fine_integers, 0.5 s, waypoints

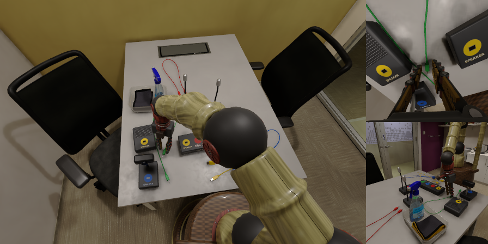R 393 309 41, -21 3 -98, -20 -98 1, 28. Base. Head 3 58. Camera 44 199 855, 53 3 -85, 5 -100 0
39272,30913,4076,-31000,3212,3311,2846,0,0,0,538,10132

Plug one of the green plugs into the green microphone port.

39158,30848,2137,-31009,3126,3185,2847,57,-38,0,513,10132
